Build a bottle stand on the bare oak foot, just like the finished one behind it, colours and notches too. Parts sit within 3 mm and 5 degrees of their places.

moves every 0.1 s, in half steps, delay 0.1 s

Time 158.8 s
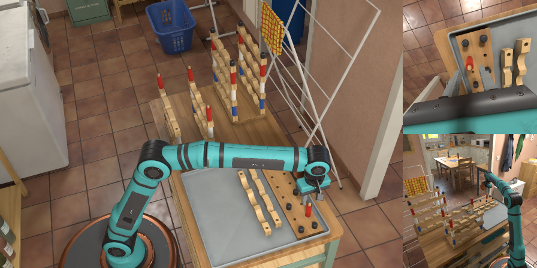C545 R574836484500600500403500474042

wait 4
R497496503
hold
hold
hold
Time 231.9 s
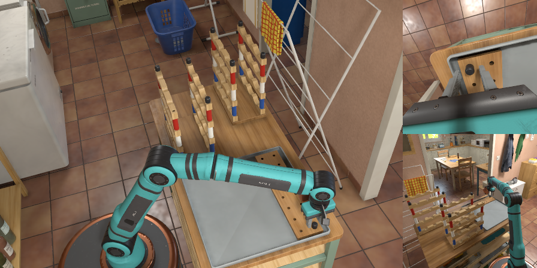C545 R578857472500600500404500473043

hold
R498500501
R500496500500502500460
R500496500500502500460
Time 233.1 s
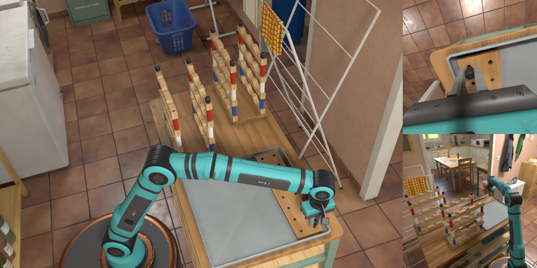C545 R577850472500600500404500474021

R423418531
R405422538
R395424542
R394428546
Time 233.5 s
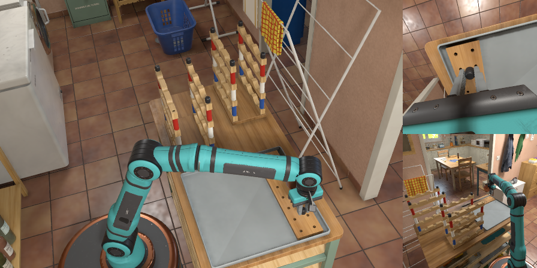C545 R562836478500600500404500474021

R394430548
R393432551
R393432552
R394432554
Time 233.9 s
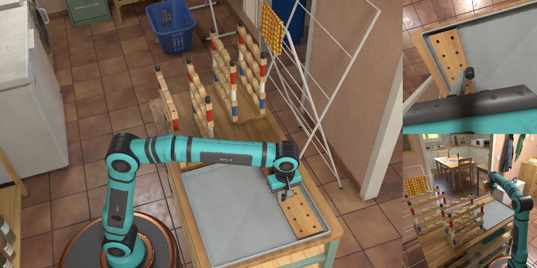C545 R544825486500600500404500474021

R393432556
R395432556
R397432559
R398432561
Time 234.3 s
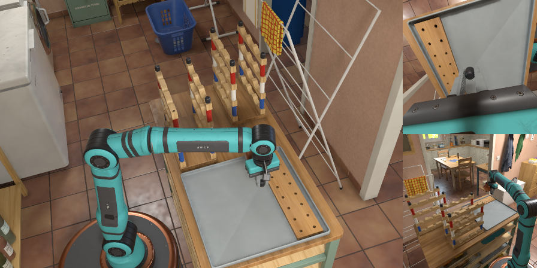C545 R524812497500600499404500474021

R400434564
R400432564
R401434566
R403434567
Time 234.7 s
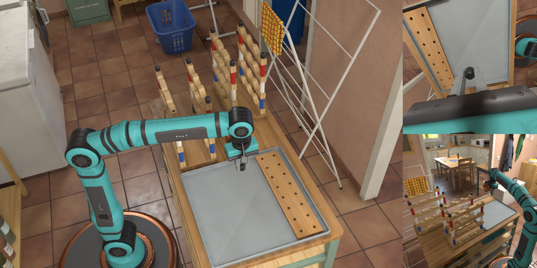C545 R509802507500600499404500474021

R404434569
R404434571
R405434574
R407434576
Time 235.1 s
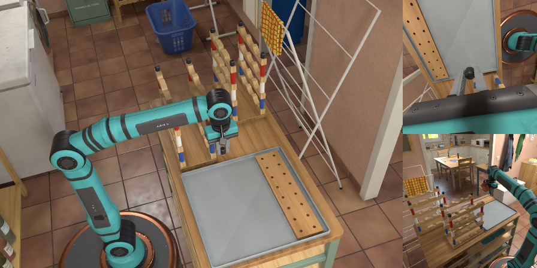C545 R493791519500600499404500474021

R409436577
R408436579
R412438580
R411438583
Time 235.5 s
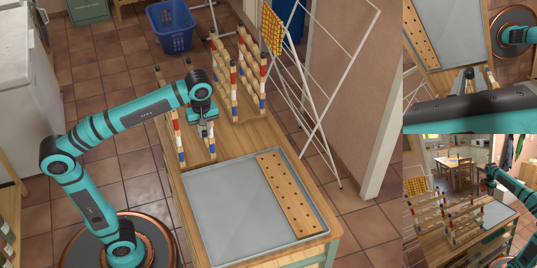C545 R475779535500600499404500474021

R412442586
R411446590
R413452590
R421464586
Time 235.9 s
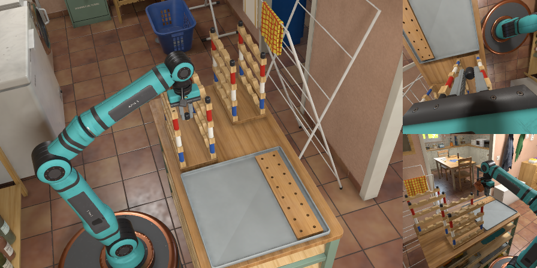C545 R462771548501600499404500474021

R431476579
R448494560
R466508541
R482512520
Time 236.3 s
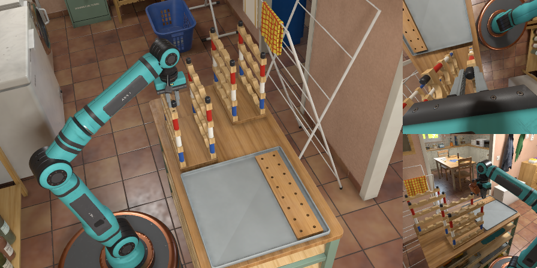C545 R453769559500600499404500474021

hold
hold
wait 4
R499498498
hold
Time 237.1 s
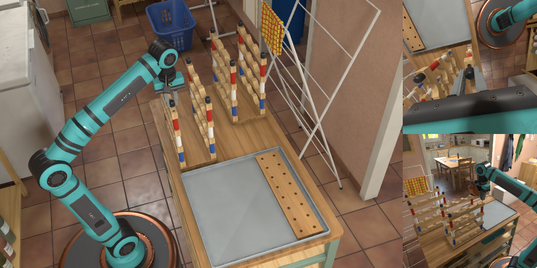C545 R452770560500600500404500474021

hold
hold
R498508499
R498516499
R498520499
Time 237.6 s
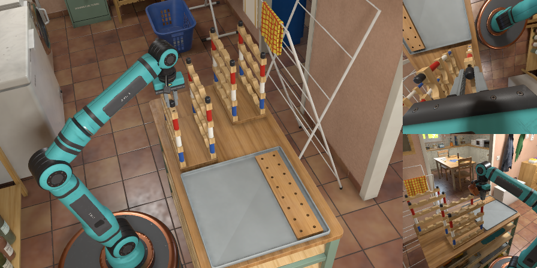C545 R452771560500600500404500474021

R498518499
R498516499
R498514499
R498514499
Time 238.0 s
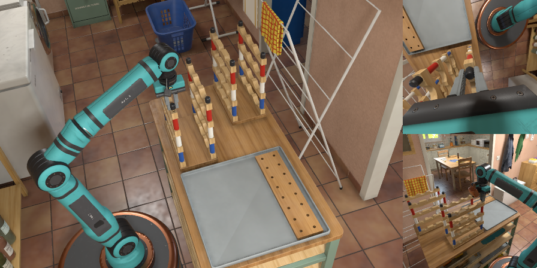C545 R452774560500600500404500474021

R498512499
R498512499
R498508501
R496506501
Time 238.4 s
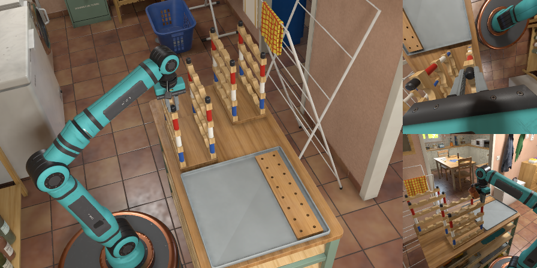C545 R452777560500600500404500474021

hold
R498502499
hold
hold
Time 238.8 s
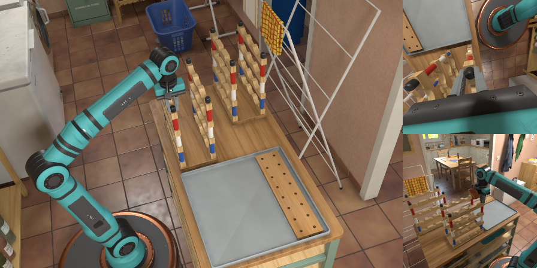C545 R452777560500600500404500474021

hold
R498500499500500500522
R498496499
R496482499
R496464499
R497444495
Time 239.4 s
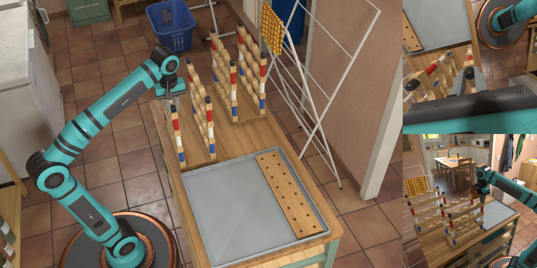C545 R452775560500600500404500474021

R500436485
R504442464
R507456438501500498540
R511472408501500498540
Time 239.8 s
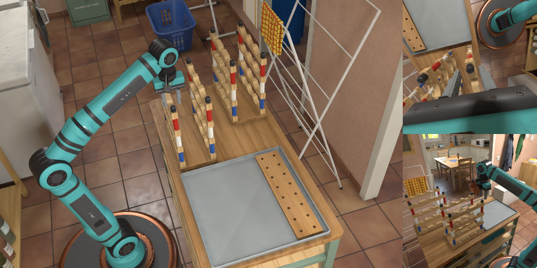C545 R453765555500600500404500474063

R514482390501500498540
R517492378500500500527
R517500376
R515506376
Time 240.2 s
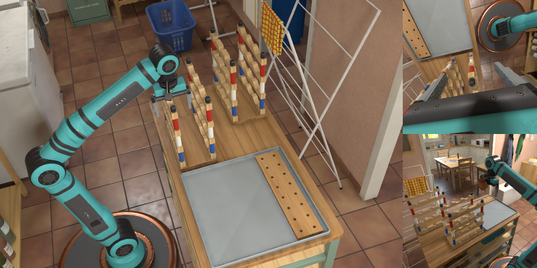C545 R456763538500600501404501474110

R515508378
R514512388
R512516402
R508522432
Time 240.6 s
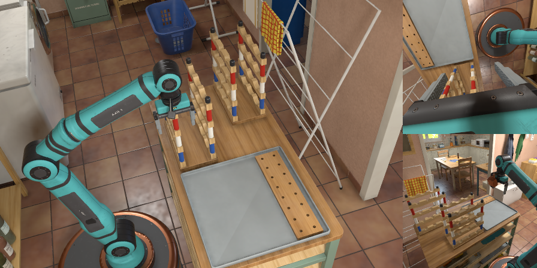C545 R459765518500600502404501474110

R503524459
R501520482
hold
hold
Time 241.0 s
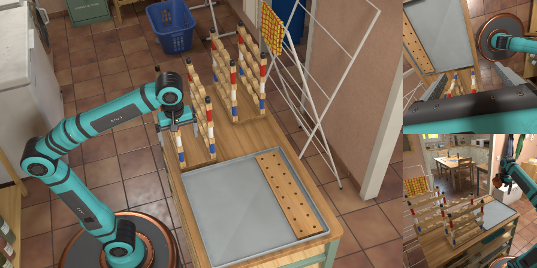C545 R460769511500600501404500474110

hold
hold
hold
hold
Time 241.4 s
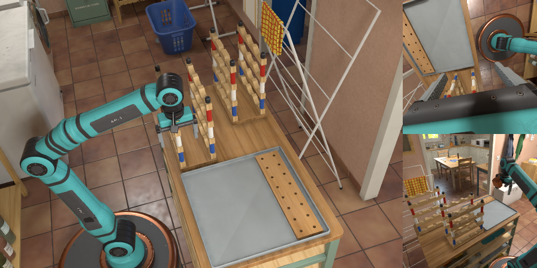C545 R460769510500600500404500474110

hold
hold
hold
hold
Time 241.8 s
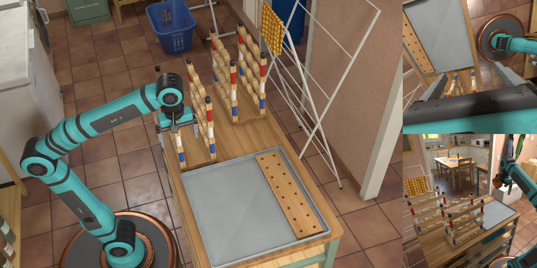C545 R460769510500600500404500474110

done
